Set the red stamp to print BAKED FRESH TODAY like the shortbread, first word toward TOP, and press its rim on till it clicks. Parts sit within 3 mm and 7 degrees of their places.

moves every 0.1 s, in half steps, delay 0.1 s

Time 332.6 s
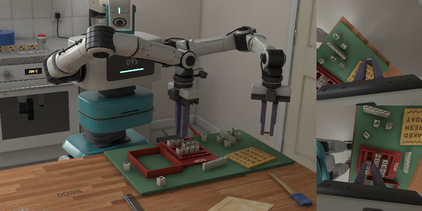C518 R523655632500600500551500414022e458569599 L596653638500600500597500476019e588584713

R477500413500434500500 L424492481501534502500
R472500395500422500500 L409500478502540499500
R467500386498416501500e441526457 L401502475500544500500e489488470
R466500384498412501500e440524464 L399502476500546500500
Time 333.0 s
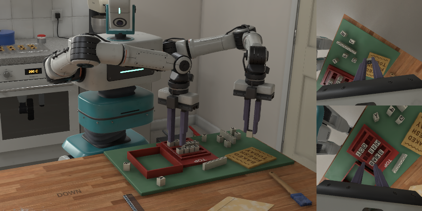C518 R517655610500600500589500455033e445576589 L577652634500600500585500448019e586582708

R468500384500410500500e446530467 L399500476500546500500
R468500384500410500500e452528473 L399498476501546502500
R469500385498412501500 L401500475501544502500
R471500393498416501500 L406500477499542503500
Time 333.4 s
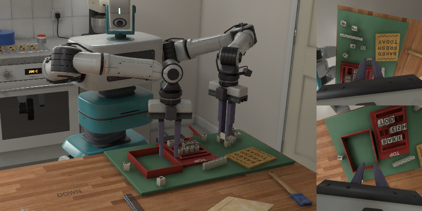C518 R510655588500600501599500513033e436580584 L557652629501600500565500424019e583580701

R475500405498426501500 L417500480499538503500
R481504431497446499500 L439504487500528500500
R489508458497466499500 L464508492500516500500
R494514480498484501500 L485514497
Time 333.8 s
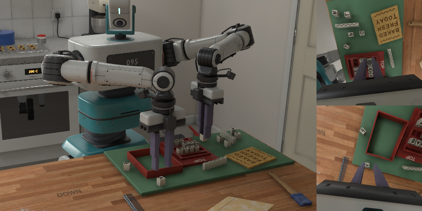C518 R505656569500600501582499557033e431586581 L541652625501600500544500410019e579579691

R500516496 L497518499499502503500
R503512501 L500512500
hold
L500500500
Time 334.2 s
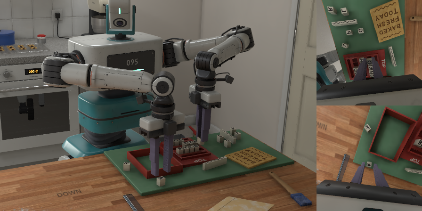C518 R505659568500600500579500561033e431587580 L540655625500600500543500410019e579581690

hold
R500502500 L500502500
R500512500500498500500 L500514500
R500522500 L500526500
R500524500 L502526499
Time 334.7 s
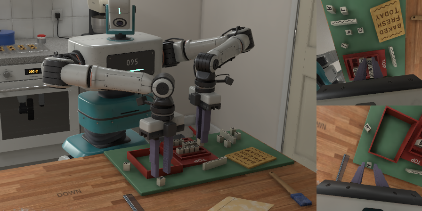C518 R505661568500600500579500561033e431589580 L540658625500600500543500410019e579582689

R500520500 L502522499
R500514500 L500518500
R500508500500500500485 L498514501500500500503
R500504500
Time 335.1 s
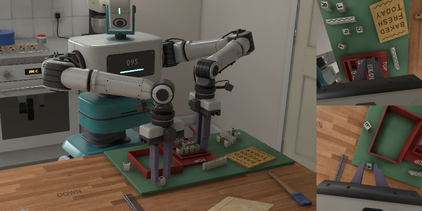C518 R505664568500600500579500561033e431590580 L540662625500600500543500410019e579584689

hold
hold
hold
hold
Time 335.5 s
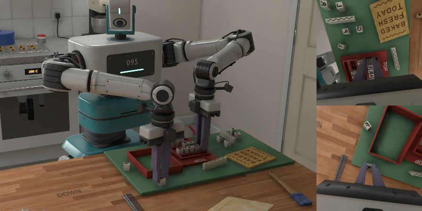C518 R505665568500600500579500561019e431590580 L540662625500600500543500410022e579584689

R500494500 L502496499e497492499
R500468500 L502474499e495480503
R501442502500502500500 L501452502
R504442516500510500500 L507462514500502500500
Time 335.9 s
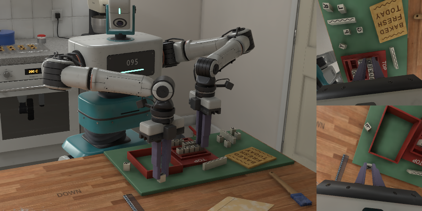C518 R505658568500600500579500561019e431587580 L540657625500600500543500410022e579581690

R511454533500524500500e505468509 L519488528500504500511
R522476563500546500500e515472510 L539500552500506500500
R531492590500566500500e525476514 L554500576500508500500
R537500609500578500500e537474519 L564500591500510500500
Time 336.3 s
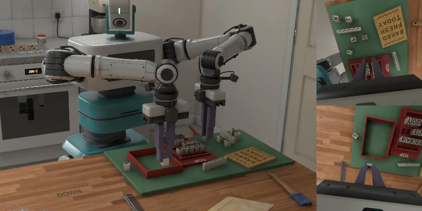C518 R508652578500600500592500538019e432582582 L547655634500600500539500408022e582581697

R540500619500586500500 L569500597502512499500
R539500622502590499500 L570500599502512499500
R538500620502590499500 L567500598502512499500
R540500619502590499500e562468544 L566500594502512499500
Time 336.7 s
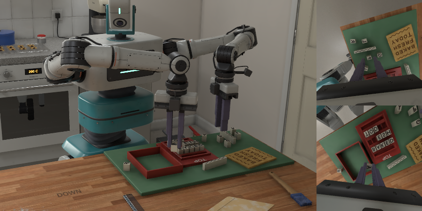C518 R517652604500600499597500474019e443576587 L562655655500600499531499405033e589585722

R540500619502588499500e565466554 L560500584502512499500
R538500611502582499500 L543504561502508499500
R534500599502574499500 L526508536502504499500
R524504571502556499500 L510514515
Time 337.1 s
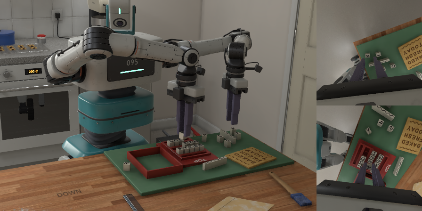C518 R526652630500600499562500422019e457570599 L573656671500600499524499403033e588592744

R514508544502534499500 L502518504
R508514519502516499500
R502516504 L502504499
R500512500
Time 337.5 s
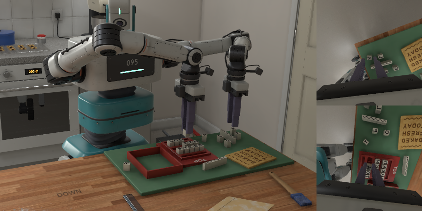C518 R528654638500600500543500410019e464568605 L574658672500600500524500403033e587594746

L500500500
hold
hold
R499514498 L500512500
R499526498 L500522500500498500500
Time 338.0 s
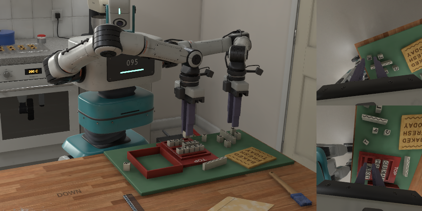C518 R528655638500600500543500410019e464569605 L574659672500600500524500403033e588594746

R500528500 L502524499
R500522500 L502520499
R500518500 L500514500
R500514500499500498503 L500508500500500500485
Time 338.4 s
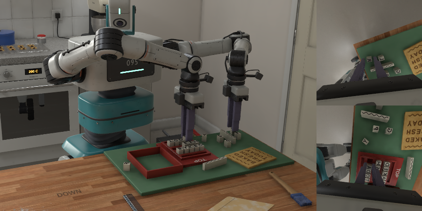C518 R528661638500600500543500410019e465572604 L574664672500600500525500403033e588596746

L500504500
R500502500500500500500
hold
hold
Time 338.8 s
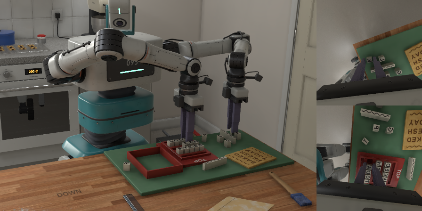C518 R528663638500600500543500410022e465572604 L574665672500600500525500403019e588596746

hold
R500494500 L500494500e499492498
R500472500 L500470500e498484501
R499452498500502500500 L499444498
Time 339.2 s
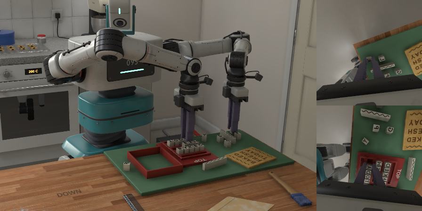C518 R528661638500600500543500410022e465572604 L574663672500600500525500403020e588595746

R490464489500512500500 L488442490500498500500
R477488478500528500504 L474454477
R455500458500554500500 L453476457501496502500
R436500439500576500500e434466474 L432492439500492500500
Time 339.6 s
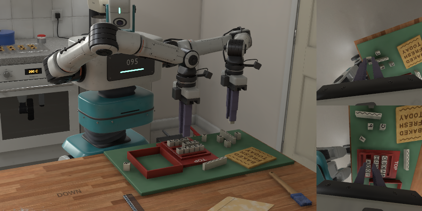C518 R525655635501600500528500404022e461568603 L570652669500600500526500403020e588591743

R423500427500590500500e421462474 L419500428500490500500e501460400
R416500422501598502500e413466476 L412500422500492500500e491460389
R415500420501602502500e411468481 L412500420500492500500e482466385
R415500420500602500500 L411500421499490503500e474472387
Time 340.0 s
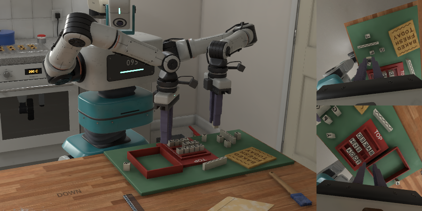C518 R507655618500600500458500409026e444560597 L552652652501600501532500405020e588582721

R415500420498602501500 L411500421498490501500
R417500424501600502500e410502480 L411500421498490501500
R423498427501594502500e406534464 L417500424498492501500
R431502433499584503500e410552462 L426502433498492501500
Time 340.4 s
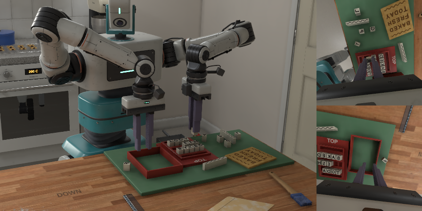C518 R487655599501600501404501472026e417559591 L530652633501600501540501408020e577576690

R448504453499562503500e436546473 L446504454
R469506471498538501500e464526487 L469506471498498501500
R488512486498518501500e487514493 L488512486
R496518497e501514493 L496518497
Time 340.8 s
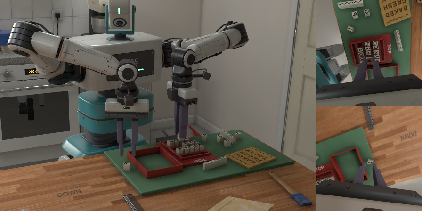C518 R479656592501600500400501505026e407566588 L521653626501600501542500409020e571576681

R500512500e503510494 L500512500498500501500
R500504500
hold
hold
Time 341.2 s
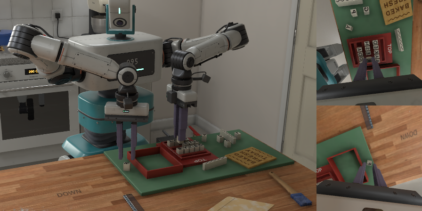C518 R479659592500600500400500506026e407568586 L521655626500600500543500410020e571577681

R500512500 L503514501
R501522502 L503528501
R503524501 L502528499
R502520499e504518491 L500522500
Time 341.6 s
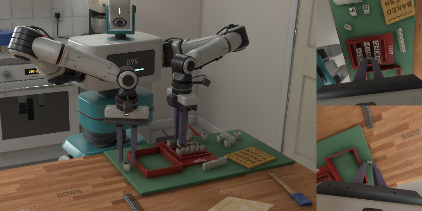C518 R479662592500600500400500505026e408569586 L522659625500600500543500409020e572579680

R500514500e497522490 L500518500
R500508500500500500492e496518493 L500514500500500500503
R500504500
L500502500
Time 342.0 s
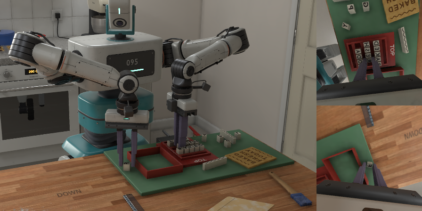C518 R479665592500600500400500505026e408573584 L522662626500600500542500409022e572580680

hold
hold
hold
R500494500 L500496500
R500468500 L500472500
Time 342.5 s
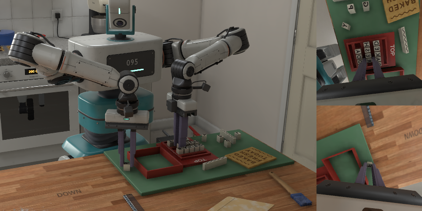C518 R479665592500600500400500505019e408573584 L522662626500600500542500409023e572581680

R502444499500498500500 L503452501
R508442507500488500500 L512464510500512500500
R517454516500472500500 L526488520500528500505
R536476529500448500500 L551500536500550500500
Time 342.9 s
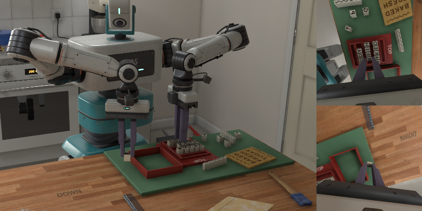C518 R480654593500600500400500499019e408569586 L523655627500600500536500407023e574578684

R551494541500424500500 L573500552500572500500e547516572
R560500550500408500500 L587500563502588499500e549516589
R564500552500402500500 L595500569502596499500
R565500554500398500500e577506505 L595500569502598499500
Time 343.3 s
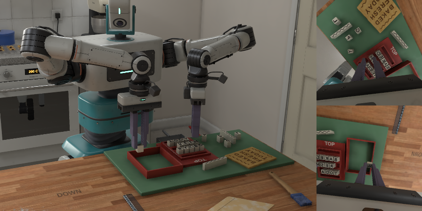C518 R490652601500600500413500450019e418569585 L538655637500600499489499401028e582581697

R565500554500398500500e576508507 L595502569502598499500
R565500554500398500500e573514509 L589502566502594499500
R564502552502400499500e573518514 L580500557502584499497
R560502550502406499500 L558502542502560499500
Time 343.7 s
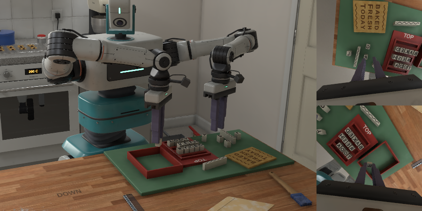C518 R506652614499600500484500401019e439572588 L561655654500600499420499440028e590590726

R553500544501414497500 L535506524502538499500
R537502532499438498500 L516514509501518497500
R524506519500462500500 L504518503
R511514508502482499500 L498512501500500500500
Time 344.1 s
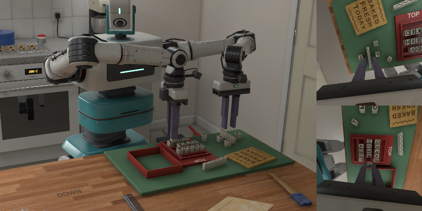C518 R515652622500600500535500407019e448575590 L568657659500600500408500461025e590592730

R504518503
R500512500
hold
hold
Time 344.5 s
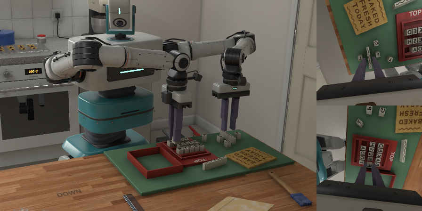C518 R517655623500600500543500410019e450577590 L567659659500600500408500461025e590592731

R497514499 L502512499
R497528499 L500524500
R499528498 L500526500
R500522500 L500520500
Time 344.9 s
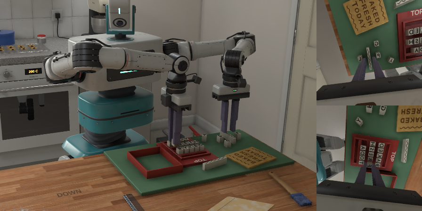C518 R517659623500600500543500410019e451579590 L567662659500600500408500461025e590594730

R501518502 L500514500
R500514500498500501503 L500508500500500500484
R500508500 L500504500
hold
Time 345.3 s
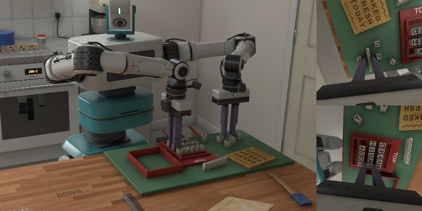C518 R517662623500600500543500410019e451581590 L568664659500600500408500461025e590594730

hold
R500498500 L500494500
R500474500 L500470500
R502452499 L497444499500498500500
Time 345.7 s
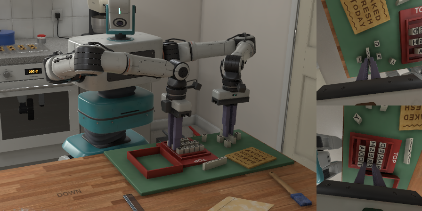C518 R517662623499600500543500410022e451580590 L568663659500600500408500461009e590594730

R511464492499498498500 L486440496500488500500e495468491
R524488481500496500505 L472454490500474500500e496472480
R545498465500492500500 L449476481502450499500e497478461
R568500453500488500500 L425494474501428502500e493476440
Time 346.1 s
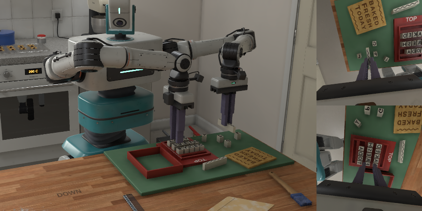C518 R521655620500600500545500411027e453579591 L563652657500600500415500447009e589588726

R579500445500486500500 L412500470500414500500e490468433
R582500441500486500500 L406500468500406500500
R579500440499486498500 L403500465498404501500
R575502445499488498496 L401500466498402501500
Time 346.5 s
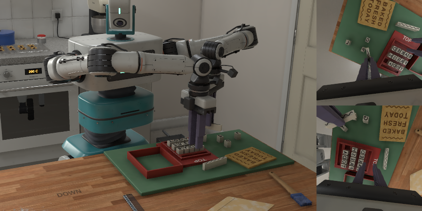C518 R536655610499600500553501415027e462584596 L546652651501600501457501410009e587583713

R557504458499492498500 L406500468499406503500e463464422
R534506475496494497500 L414500471499416503500e459462431
R519512488496496497500 L436502477498438501500
R507518496 L460506485498460501500
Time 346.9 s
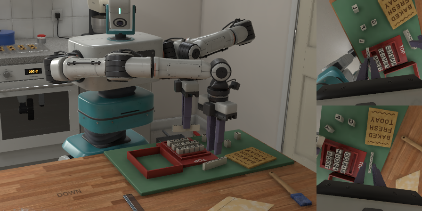C518 R548656600500600500559500419023e474590605 L524652644501600501530501405009e577573693

R502514499 L483512493499480503500
L495518498499494503500
L500512500
L500504500
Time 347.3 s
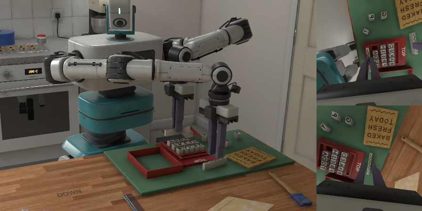C518 R549659600500600500559500419023e474590605 L520655642500600500543500410009e576574690

hold
hold
R500512500 L502514499
R500522500 L502526499
R499526498 L500528500
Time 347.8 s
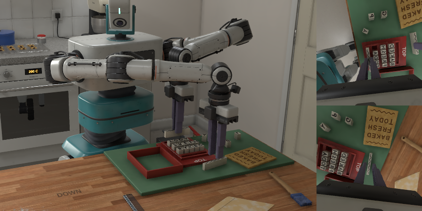C518 R549659600500600499559499419023e474591605 L520656642500600500543500410009e576575690

R500520500 L500522500
R500514500 L500518500
R500508500500500500485 L500512500500500500503
R500504500 L500508500
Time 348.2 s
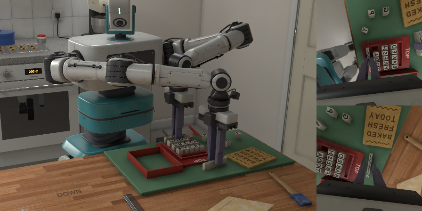C518 R549664600500600499559499419023e474593604 L520661642500600500543500410009e577577689

hold
hold
R500496500 L500496500
R500470500 L500472500
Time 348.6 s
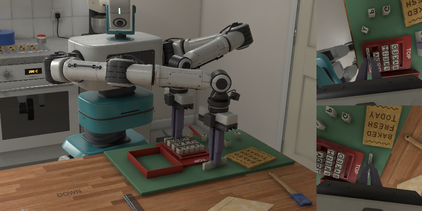C518 R549664600500600499559499419009e474593604 L520662642500600500543500410012e577578688

R501442502 L503452501
R497440506500502500500 L513464507500508500500
R488454511500504500500 L527488513500518500521
R478476518500508500500 L552500525500532500500e527508551
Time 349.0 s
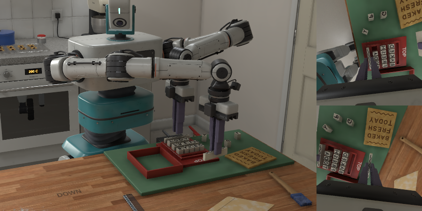C518 R548654601500600499558499419009e472587604 L522655643500600500538500408012e578576693

R468492528501512502500 L572500534500544500500
R462498536501514502500 L582500540500550500500
R461500537502514499500e467476477 L578502540502550499500
R460502535502514499500e466476479 L558502528501538497500
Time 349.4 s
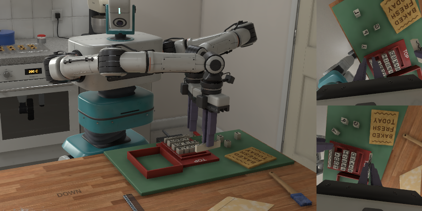C518 R541652607500600499551499414009e465582599 L538655651499600500506500400033e586581711

R462502531501512502500e474486484 L534506518501522497500
R474502523501510502500 L518514509502510499500
R487506514 L505518502
R494514506 L500512500500500500500
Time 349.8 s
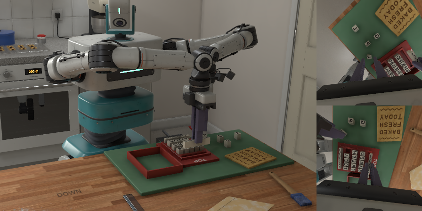C518 R534652613500600500543500410009e461580596 L545658654500600500491500400033e588584715

R496520502
hold
R500504500
L499500498
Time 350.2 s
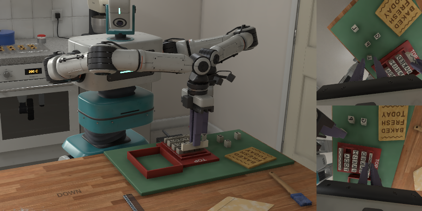C518 R533655614500600500543500410009e461581596 L545659654500600500491500400033e588584715

hold
hold
hold
R500512500 L502512499
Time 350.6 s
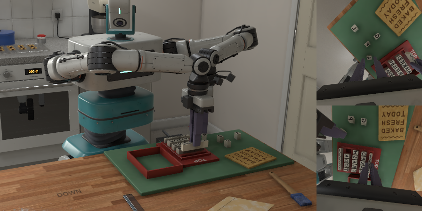C518 R533655614500600500543500410009e461581596 L545659654500600500491500400033e588584715

R499526498 L501524497500498500500
R499528498 L499526498
R500522500 L500520500
R500518500 L501514502
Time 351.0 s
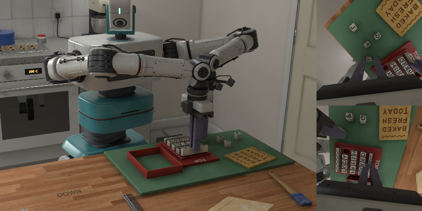C518 R533661614500600500543500410009e461584595 L545663654500600500492500400033e588586714

R500514500500500500503 L500508500500500500485
hold
L500500500
hold
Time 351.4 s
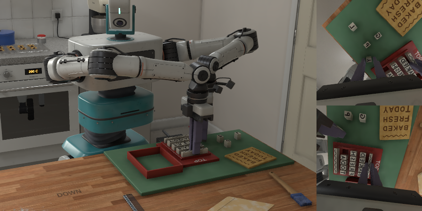C518 R533662614500600500543500410009e461585595 L545665654500600500492500400020e588587714

R500498500 L500496500
R500474500 L500470500
R500452500500502500500 L500442500500498500500e493470508
R492464497500512500500 L497440499500486500500
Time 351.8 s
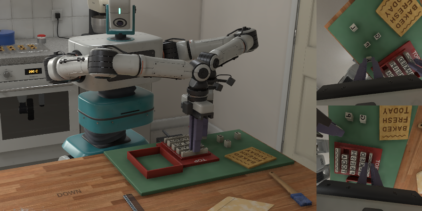C518 R533657614500600500543500409012e461582595 L545658654500600500492500400020e588584715

R480488492500526500540 L495454496500472500500
R462498484500550500540 L494476492500448500500
R449500480500572500540 L493494490500424500500
R437500475500586500540 L490500489500408500500e490478485
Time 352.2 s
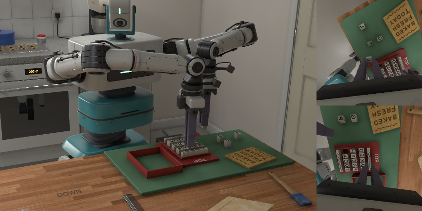C518 R525655611500600500507500400018e453579592 L543652653500600500531500405020e586580714

R431500473500594500540 L488500486500400500500
R429500472500596500540e434470483 L488500486500398500500
R431500473500596500540e434470487 L489502488500398500500
R437500475501590502540e441478491 L489500488500398500500
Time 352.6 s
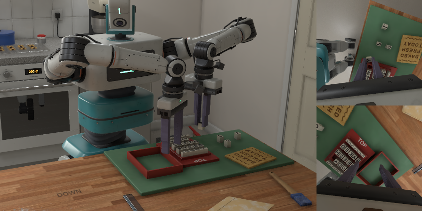C518 R510655605501600499439500421099e438573587 L541652650500600500588500453020e584575710

R443500478501580502529e447482494 L488500486500396500500
R458502484501558502500 L491500487500396500500
R475506491500536500500 L489500488498398501500e485474488
R489514497500516500500 L489500488500398500500
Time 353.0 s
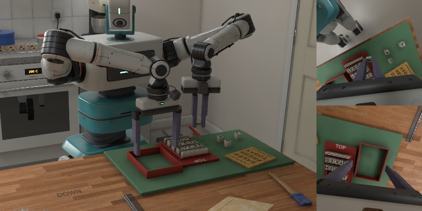C518 R501656601501600500410500456128e429570586 L538652647500600500595500530020e581570707

R497518499 L491500487500396500500
R500514500 L488500486500396500500
R500504500 L488500486499398498500e476470485
L489500488500398500500e475468486
